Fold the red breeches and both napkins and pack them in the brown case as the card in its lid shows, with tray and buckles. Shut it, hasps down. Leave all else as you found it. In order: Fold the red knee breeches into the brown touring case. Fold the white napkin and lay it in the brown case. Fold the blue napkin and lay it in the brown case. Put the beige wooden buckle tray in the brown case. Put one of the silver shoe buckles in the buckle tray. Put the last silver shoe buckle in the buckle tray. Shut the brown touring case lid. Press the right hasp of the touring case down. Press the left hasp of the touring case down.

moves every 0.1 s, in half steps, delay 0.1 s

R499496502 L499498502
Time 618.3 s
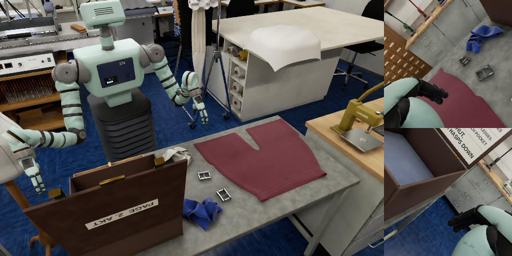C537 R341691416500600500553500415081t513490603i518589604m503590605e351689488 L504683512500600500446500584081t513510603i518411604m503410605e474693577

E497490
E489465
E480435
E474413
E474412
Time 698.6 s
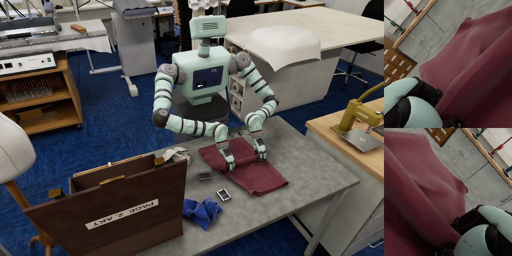C537 R540730468501600498539498408003t513533603i518549604m503549604e459665488 L582731485501600498461502592004t514465602i518449604m504449604e614695569

R498476499 L499474502m500510496
R498462501i498479489m501489495 L501460502502500501500t504470482i498522489
R499450504502502501500t504532481 L499450504m500511495
R499444504 L499444504
R498444501502500501500i498478489m502489495 L499442502502500501500
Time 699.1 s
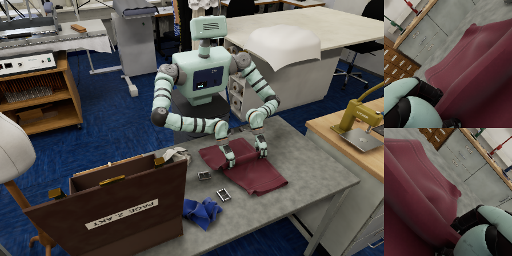C537 R540723468500600499539499408003t513533603i518549604m502548604e458661486 L582723485500600499461501592003t515465602i519450604m504450604e615693568

R498444499 L500442500
R499444502 L500442500
R499444502 L499444502e506474481
R499444502498500499500 L499442502498500499500
R499444502e499464498 L499442504
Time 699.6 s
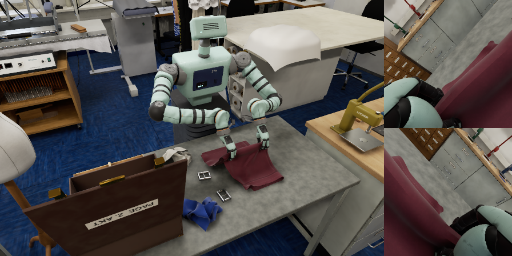C537 R540708468500600500539500408003t514533603i518548604m504549604e457652485 L582708485500600500461500592003t515466603i519450604m504450604e616688563

R499444504498500499500 L499444504498500499500
R499444504496500499500 L499442502497500497500
R498442501496500499500 L499442502497500497500
R499442502496500499500 L499442502496500499500
R499444502 L499442502
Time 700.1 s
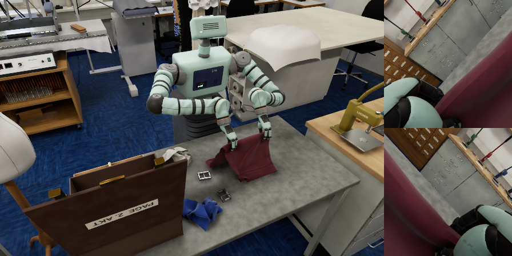C537 R540693468502600497539496408003t514533603i518548604m504549604e455642485 L582693485502600497461503592003t515466603i519450604m504450604e617681559

R499442502498500499500 L499444502498500499500
R499442502496500499500 L499444504496500499500
R499444504496500499500 L499442504496500499500
R499448504 L499446502i497522489
R499454502498500499500 L499454502498500499500
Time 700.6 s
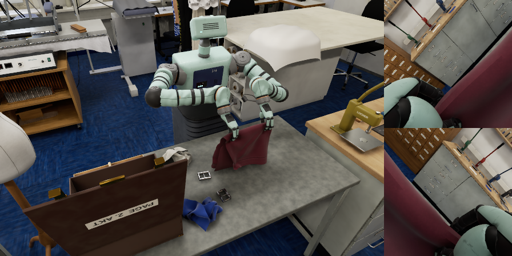C537 R540678468503600494538493408003t514533603i518548604m504549604e455634485 L582678485502600494461506592003t515466603i519450604m504450604e619672554

R498466501 L499466504
R498476501498500499500 L499476504498500499500
R499486502 L498486501
L499492502
hold
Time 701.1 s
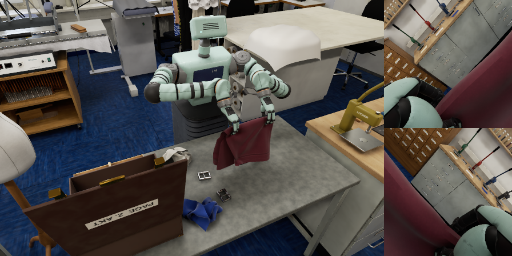C537 R540670467503600492538492408003t514533603i518548604m504549604e454629486 L582670485503600493462508592003t515466603i519450604m504450604e619666552

hold
hold
hold
R499496504
L499496504
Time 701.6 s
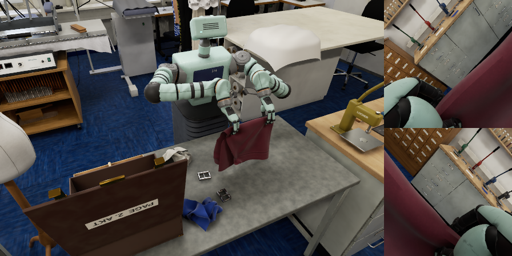C537 R540670468503600493538492408003t514533603i518548604m504549604e455629486 L582670485503600493462508592003t515466603i519450604m504450604e619666553

R499496504
L499496504
hold
hold
hold
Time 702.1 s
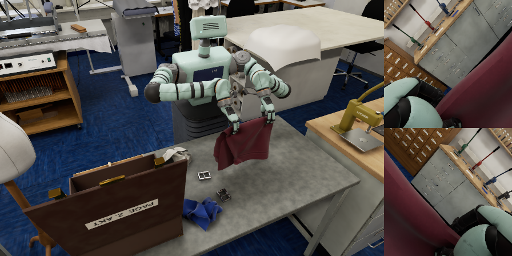C537 R540670468503600493538492408003t514533603i518548604m504549604e455629486 L582670485503600493462508592003t515466603i519450604m504450604e619666553

hold
hold
hold
L499496504
hold
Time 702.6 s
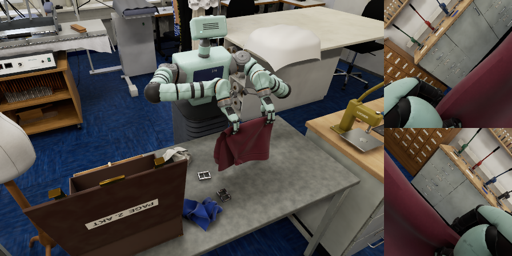C537 R540670468503600493538492408003t514533603i518548604m504549604e455629486 L582670485503600493462508592003t515466603i519450604m504450604e619666553

hold
hold
hold
hold
hold
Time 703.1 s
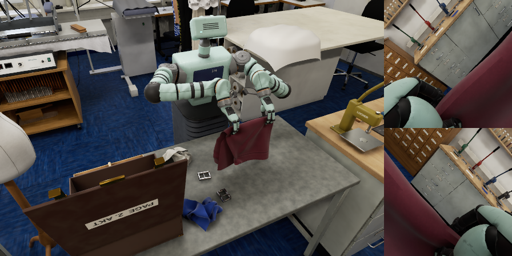C537 R540670468503600493538492408003t514533603i518548604m504549604e455629486 L582670485503600493462508592003t515466603i519450604m504450604e619666553

hold
hold
hold
hold
hold
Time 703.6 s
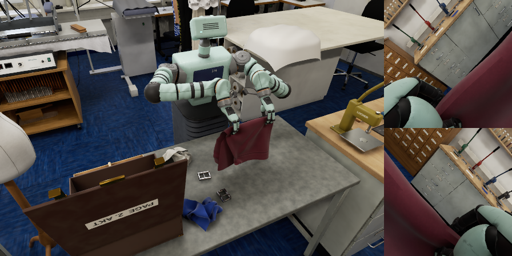C537 R540670468503600493538492408003t514533603i518548604m504549604e455629486 L582670485503600493462508592003t515466603i519450604m504450604e619666553

hold
R496472501496500499500 L495472503497500497500e495490490
R492448500493500496500 L491448502493498496500e492474483
R489438501493498496500 L487438500490498497500
R490438499492498498500 L487438500492500498500
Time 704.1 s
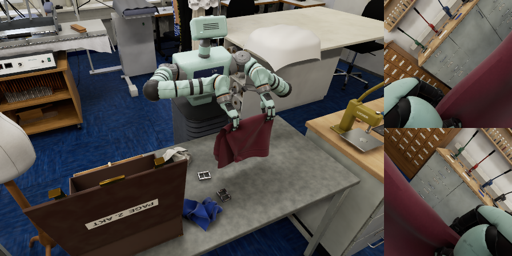C537 R539663467505599489538488408003t514533603i518549604m504549604e453627487 L581663485505599490461512591003t515466603i519450604m504450604e619663551

R490440499492500498500 L489440501493500496500
R492444500492500498500 L491444502493500496500e502448492
R496466501 L495464503494500498500i497523489e506462500
R498486501498500499500
hold
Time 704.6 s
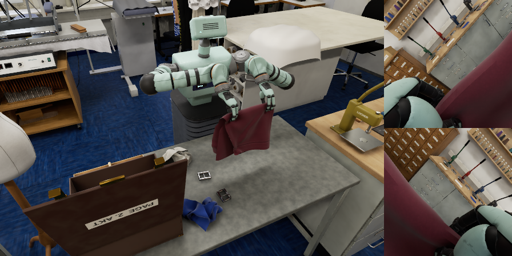C537 R537651466507598484539483409003t514533603i518549604m504549604e451620489 L579651484508598484461518590003t515466603i519450605m504450604e620650549

hold
Lt503469481
hold
R499486504e501488502 L496484505e511462512
R498468506498500499500e500470508 L496468505e519414527
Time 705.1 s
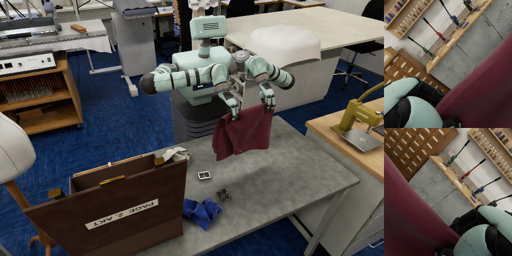C537 R537651466507598484539483409003t514533603i518549604m504549604e451620489 L579651484507598484461518591003t515466603i519450605m504450604e620650549

R498452508e499456512 L498452508e515396534
R498444508e500452513 L500442508e507398531
R499442504e502452513 L501440504m500511495e502406528
R500450500e503456511 L500450500e498422520
R501464498e502466507 L501462498e498444514
